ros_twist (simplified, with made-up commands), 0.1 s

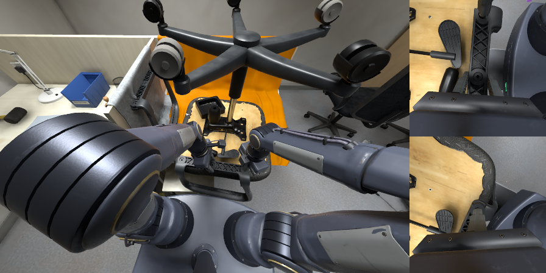R 287 -125 113, 0 0 -100, -87 -48 0, 0. L 290 18 93, 0 -37 -93, -100 2 0, 42. Base. Head 9 54. Camera 42 10 649, 57 9 -81, 15 -99 0

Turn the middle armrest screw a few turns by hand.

right_twist: {linear: {x: -0.004, y: 0.000, z: 0.010}, angular: {x: 0.00, y: 0.00, z: 0.00}}
right_gripper: {position: 0.000}
left_twist: {linear: {x: 0.000, y: 0.000, z: 0.000}, angular: {x: 0.00, y: 0.00, z: 0.00}}
left_gripper: {position: 0.031}
cmd_vel: {linear: {x: 0.000, y: 0.000}, angular: {z: 0.00}}
head: {pan: 0.00, tilt: 0.00}
